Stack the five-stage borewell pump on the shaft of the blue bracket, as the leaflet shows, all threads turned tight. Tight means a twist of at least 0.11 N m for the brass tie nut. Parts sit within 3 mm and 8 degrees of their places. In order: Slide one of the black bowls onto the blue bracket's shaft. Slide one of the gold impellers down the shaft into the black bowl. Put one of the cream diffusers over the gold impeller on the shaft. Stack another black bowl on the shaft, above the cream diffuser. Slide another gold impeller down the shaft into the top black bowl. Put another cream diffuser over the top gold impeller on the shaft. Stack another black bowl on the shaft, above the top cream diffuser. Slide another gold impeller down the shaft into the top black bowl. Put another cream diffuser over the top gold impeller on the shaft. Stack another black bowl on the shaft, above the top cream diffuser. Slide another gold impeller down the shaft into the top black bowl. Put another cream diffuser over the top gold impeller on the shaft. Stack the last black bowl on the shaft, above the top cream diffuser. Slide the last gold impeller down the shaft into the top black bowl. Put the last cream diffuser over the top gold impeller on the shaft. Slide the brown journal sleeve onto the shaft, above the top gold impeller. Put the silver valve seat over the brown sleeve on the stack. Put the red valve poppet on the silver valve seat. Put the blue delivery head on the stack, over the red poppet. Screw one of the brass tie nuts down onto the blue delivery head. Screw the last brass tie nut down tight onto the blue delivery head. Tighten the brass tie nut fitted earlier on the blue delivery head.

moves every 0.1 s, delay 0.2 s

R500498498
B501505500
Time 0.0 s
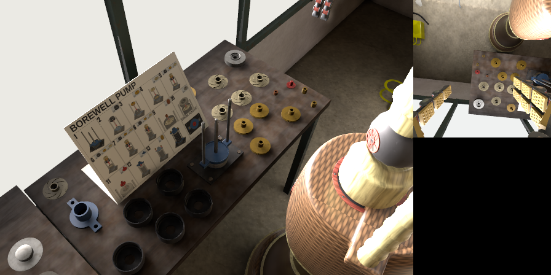C554 R587663489500600500444500417132e596552393

B504516500
B509532500
B513546500
B515555500
B515557500
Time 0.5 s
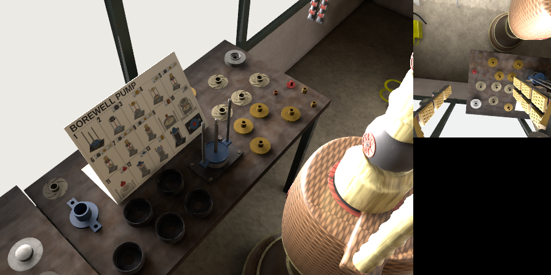C554 R581663484499600499444499417132e592552388

B514552501
B511542501
B507528500
hold
hold
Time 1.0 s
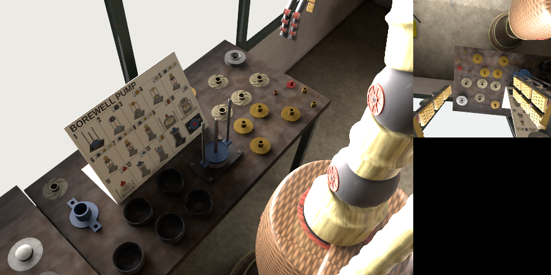C554 R560662466500600500445500417132e572552371

hold
R501499500
hold
hold
hold
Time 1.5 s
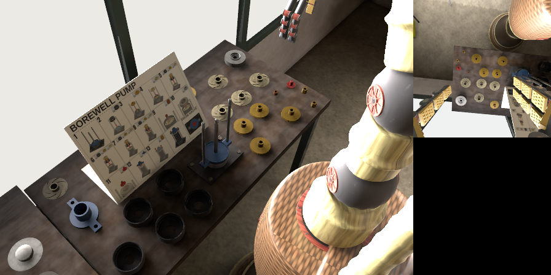C554 R560663466499600500444499417132e570552369

hold
hold
hold
R494498495500500500468
R487498490
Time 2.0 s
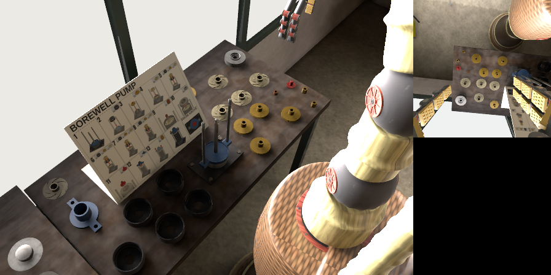C554 R560662465500600500444500417132e570552369

R477498483500501500500
R468498477
R459498472500501500500
R454498470499501499500
R451499468499502499500
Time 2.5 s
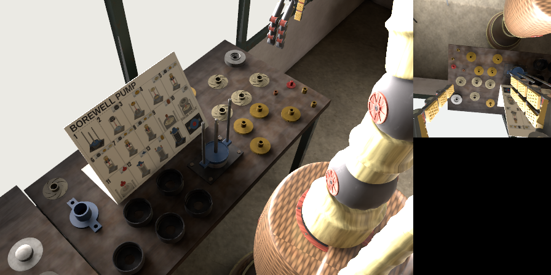C554 R549662459500600500444500417120e568551365

R451499468499502500500
R452499468
R454499469499501501500
R457503471
R460507473499501501500
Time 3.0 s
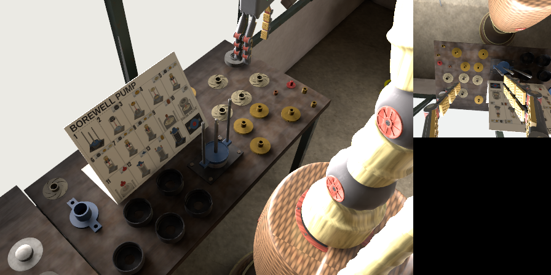C554 R525662443502600500441501419100e565550357

R463512475499502500500
R465516476
R467522478499501501500
R469526480498501501500
R472533481
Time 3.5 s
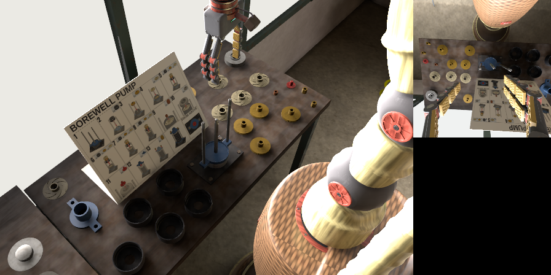C554 R506668430503600499439501421100e560551356

R473537483499501501500
R474543483499502501500
R474546482
R474548482499501500500
R473548482500501500500
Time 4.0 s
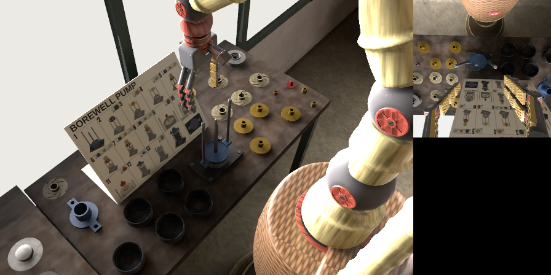C554 R492684422504600497437500422100e550555363

R473548483500502500500
R474549482
R474548483499501501500
R474548483499501501500
R474548483499502501500
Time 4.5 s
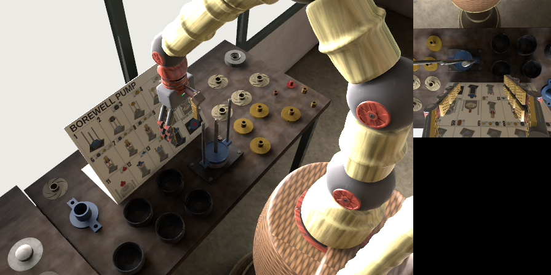C554 R479709413506600496435501424100e533564371

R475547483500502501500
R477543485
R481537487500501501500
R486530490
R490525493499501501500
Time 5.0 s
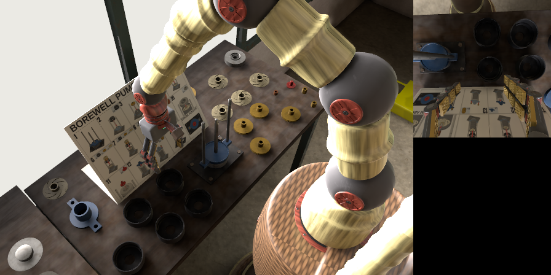C554 R464735404506600496433501426100e514578376

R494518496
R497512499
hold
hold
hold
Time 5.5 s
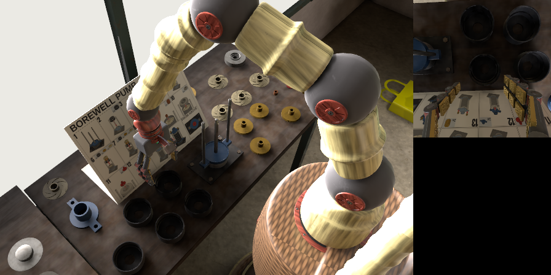C554 R460746401506600495432500426100e505587377

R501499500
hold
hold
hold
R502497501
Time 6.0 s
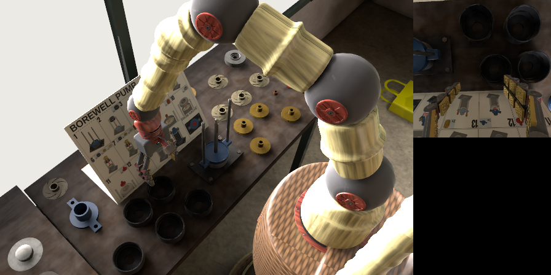C554 R460746401506600495432500426100e505587378

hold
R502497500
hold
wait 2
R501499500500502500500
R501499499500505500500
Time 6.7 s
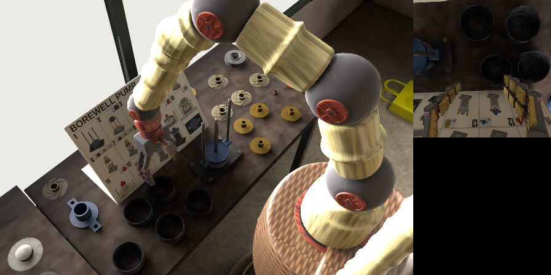C554 R460745401506600495432500426100e506587377

R500500498500508500500
R499500497501511500500
R498501496501514500500
R498501495500516500500
R498501495500517501500
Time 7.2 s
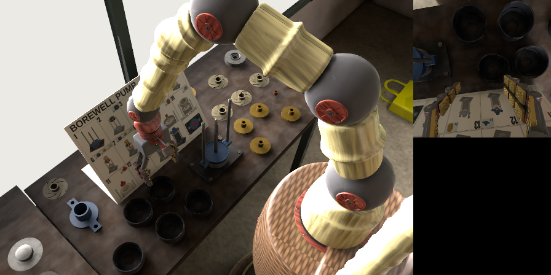C554 R460746400505600494425500434100e505587377

R498501495500517501500
R499502495500516500500
R500502496500514500500
R499503497500511500500
R499504497500508500500
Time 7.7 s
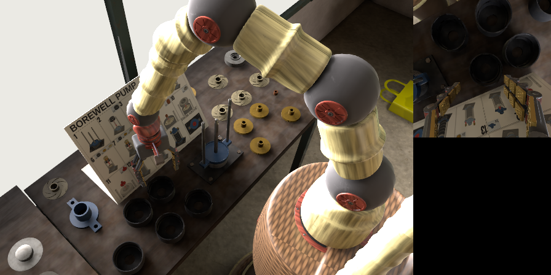C554 R458747397504600494408501460100e504588377

R499510496499505500500
R498514496
R499514497
R500510499
R502504500
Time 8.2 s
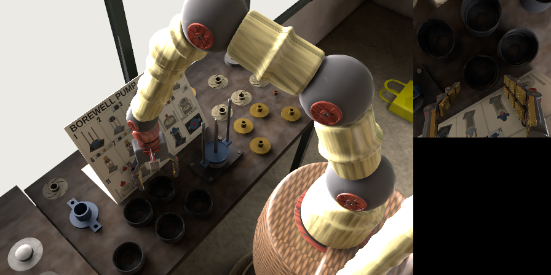C554 R457752396503600493405501470100e502591377

hold
hold
hold
hold
R501499500500500500460
R501499500500500500460
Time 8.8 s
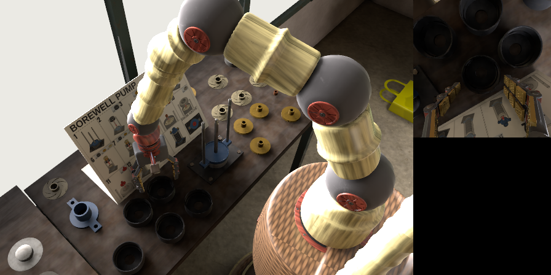C554 R457755395503600493405501470100e500593377

R501498500500500500460
hold
R501498500500500501460
R501499500500500501460
R501499500500500500490
R501499500500500500490
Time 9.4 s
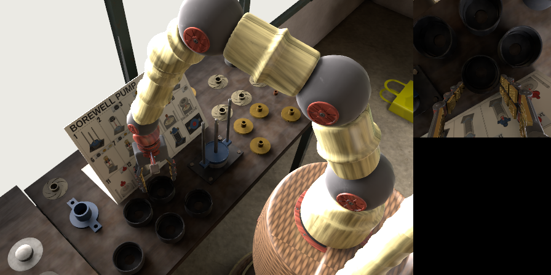C554 R457755395503600493405501470083e500593377

R501499500500500500490
hold
R502495500
R502489500
R501478501
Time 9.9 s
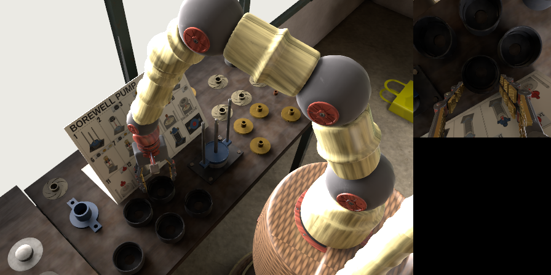C554 R457755395503600493405501470081e500593377

R501466501500498500500
R502455501500496500500
R503447501500494500500
R507443504500493500500
R511442508500493499500
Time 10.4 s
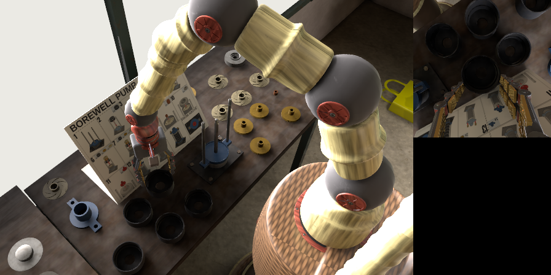C554 R457745395502600493405500468080e506585374

R516445511500493499500
R518446513500493499500
R520446514499493499500
R521446515499493499500
R521447515500493499500
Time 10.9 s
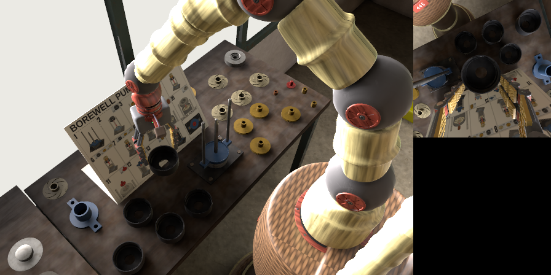C554 R462716399503600494410500456080e523569368

R521448515500494499500
R520453513500494498500
R518459513500495498500
R518470513500495499500
R519480514500496500500
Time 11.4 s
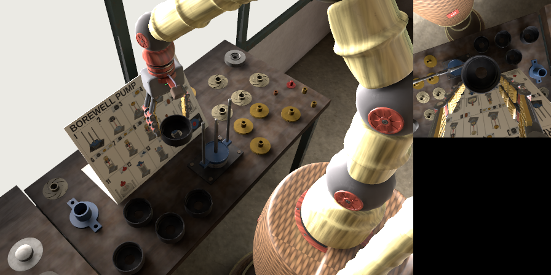C554 R472690406504600494416500446080e540558363

R525491517500496499500
R531497522500495499500
R536502525500495499500
R537505525500495500500
R533511522500496499500
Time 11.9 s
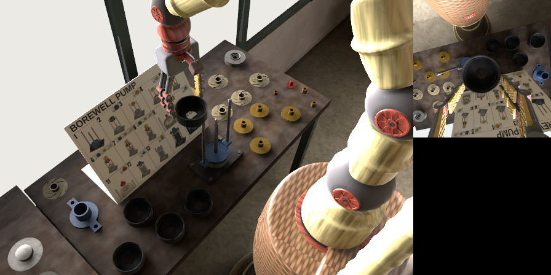C554 R483682414505600494420501439080e547555361

R526519518500497499500
R517525512501498499500
R509526506
R504522501
R502515499
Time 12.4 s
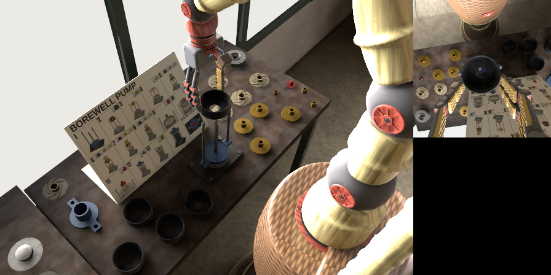C554 R497689425506600494424500435080e549557367

R501507499
R501502499
hold
hold
R501505498
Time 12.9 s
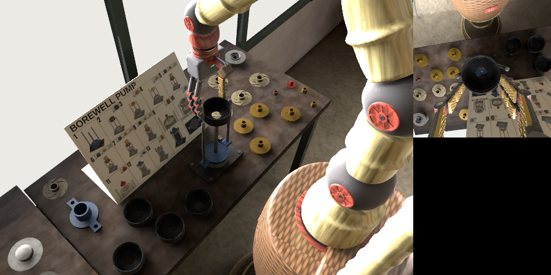C554 R498697425506600495425501434080e547559369

R501513497
R501524496
R501531498
R501537498
R501539499
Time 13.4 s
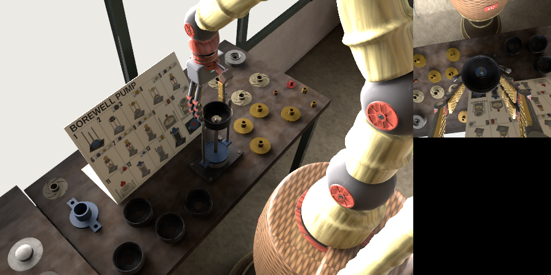C554 R498702424506600495425501434080e544560372

R501539499500500501500
R501539499
R501538499
R501536499
R501531499
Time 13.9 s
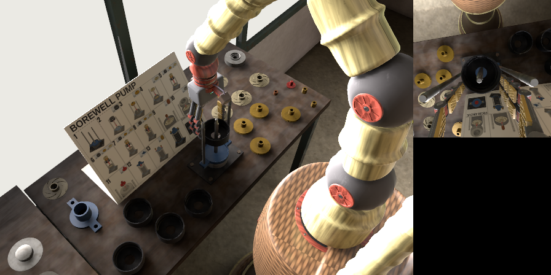C554 R498722424506600494424501435080e536569381

R501525499
R501517499
R501511499
hold
hold
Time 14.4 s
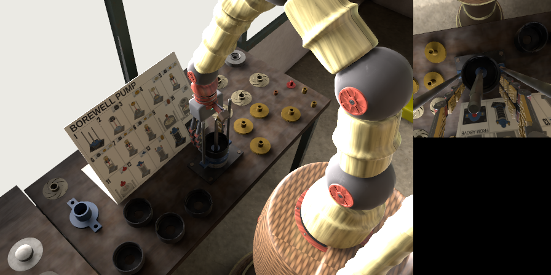C554 R498738424506600494424501435080e529578389

hold
hold
R501502500499500500500
R501506500
R501507500
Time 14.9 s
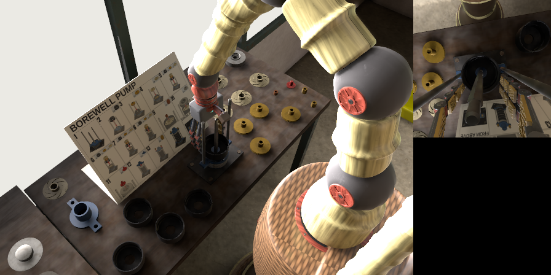C554 R498739424506600495424501434080e529579389

R501505500
R501502499
hold
hold
R501500499500500500510
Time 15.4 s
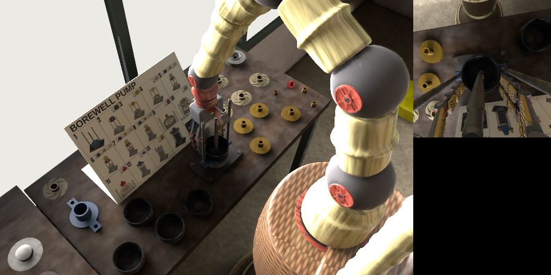C554 R498742424506600494424500434080e527581391

R501500499500500500507
hold
hold
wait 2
R501498499
hold
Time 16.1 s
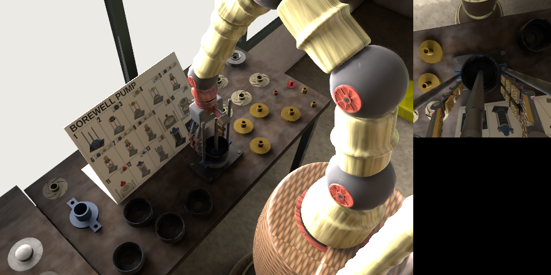C554 R498743424506600494424500434087e527581392

R501495499
R501488499
R501477500
R500466500
R500456500
R501448499
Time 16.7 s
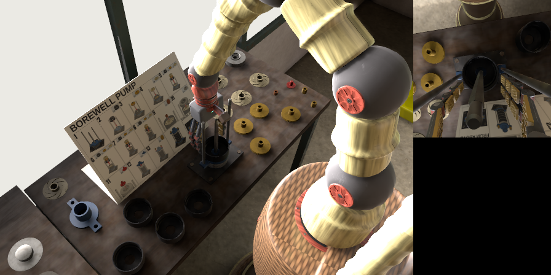C554 R498739424506600494424500434087e529578389

R501442499500500500500
R500440500
R500441500
R501442501
R503446502
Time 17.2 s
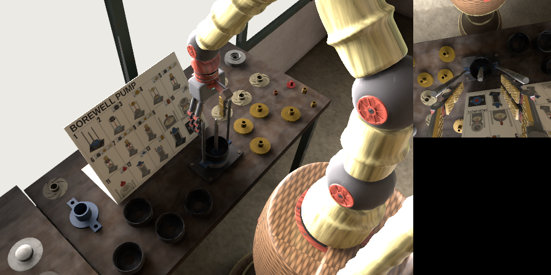C554 R498713424505600494425500434087e540564376

R506451506499499499500
R513461513498498498500
R521471522498497497500
R528483530497496496500
R534493536497495496500
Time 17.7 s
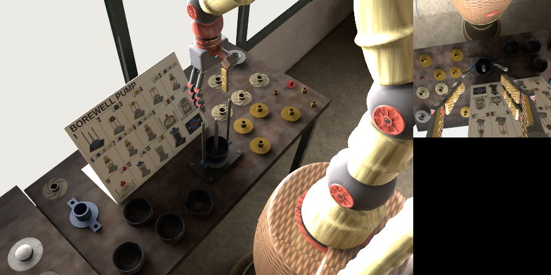C554 R500688426506600494426500433087e551556366

R536506538496495496500
R536518536496495496500
R533529533497495495500
R530535530497494495500
R525539524498494496500
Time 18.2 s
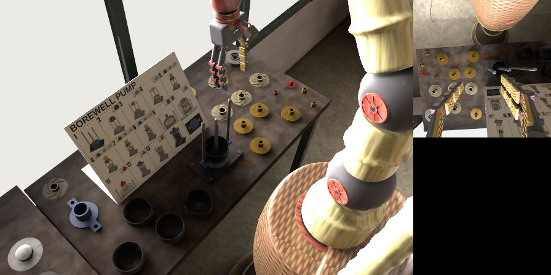C554 R516687443512599488431499427087e551559377

R519541518498495496500
R512545510498496497500
R505550505499497498500
R502554501
R500555499
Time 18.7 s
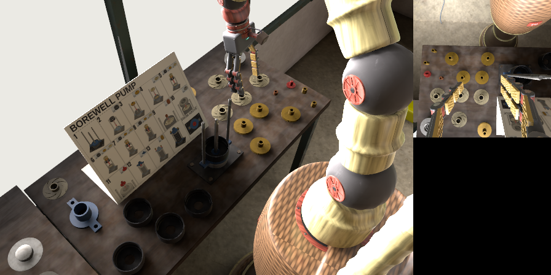C554 R527707455519597483438499422087e547570395

R500552498
R500547498
R500539499
R500532498
R500524498
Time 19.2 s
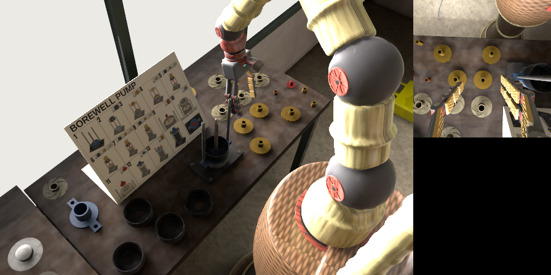C554 R527733456521596483439499421087e541584408

R500516498
R500508499
hold
hold
R501498498
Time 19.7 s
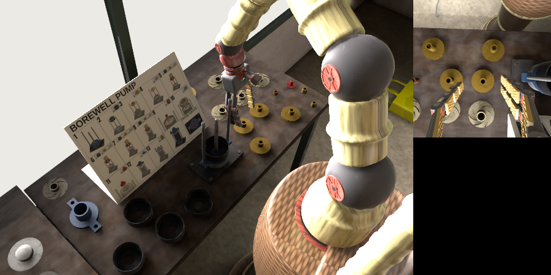C554 R527745456521596484439500421087e538591413

hold
hold
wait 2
R499498498
hold
hold
